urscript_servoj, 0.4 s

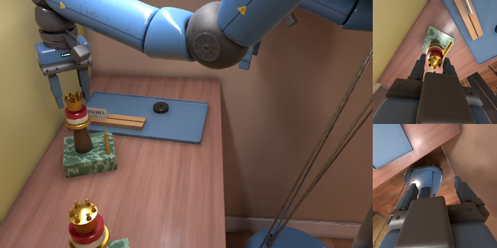R joints 3 -20 127 0 -102 -2, 324 -225 147, 8 0 -100, 0 -100 0, 94. L joints -3 30 73 0 -102 -35, 609 188 178, 0 0 -100, -62 -78 0, 46. Torso joints 823. Camera 152 677 561, 30 -75 -58, -93 -38 1
servoj([0.0454, -0.3510, 2.2122, 0.0070, -1.7765, -0.0432]) # right
rq_move(0) # right
servoj([-0.0541, 0.5161, 1.2713, -0.0032, -1.7849, -0.6189]) # left
rq_move(131) # left
set_torso([0.823])

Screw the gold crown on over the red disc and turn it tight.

servoj([-0.0552, 0.5167, 1.2716, -0.0044, -1.7894, 0.3033]) # left
